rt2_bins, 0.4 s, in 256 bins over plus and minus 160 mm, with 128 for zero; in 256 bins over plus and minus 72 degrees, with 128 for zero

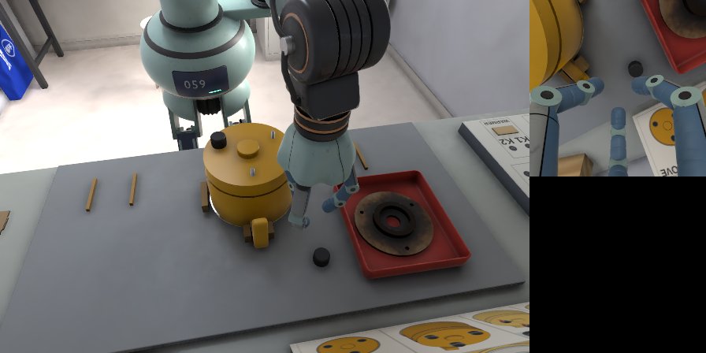R 603 155 130, 0 0 -100, 91 41 0, 35, tips 0 -25 146, 22 13 146, -22 13 146. Base. Camera 881 52 518, -66 9 -74, 16 99 -2

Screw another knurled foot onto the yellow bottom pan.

0 147 142 82 127 128 182 192 128 128 128 128 128 128 128 128 128 128 128 128
